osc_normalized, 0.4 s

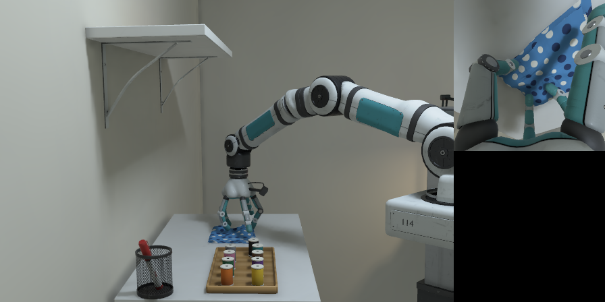R 35 -716 975, 1 0 -100, 71 -71 1, 66, tips 0 -42 146, 111 -36 131, 24 33 146, -24 33 146, -111 -36 130. Camera 1167 538 1410, -65 -75 -12, -75 66 -2

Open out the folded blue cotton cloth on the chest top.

[-0.005, 0.007, -0.001, 0.000, 0.000, 0.000, 0.14, 0.000, 0.000, 0.000, 0.009, -0.004, -0.010, 0.000, 0.000, 0.000, 0.000, 0.000, 0.000, 0.000, 0.000, 0.000]
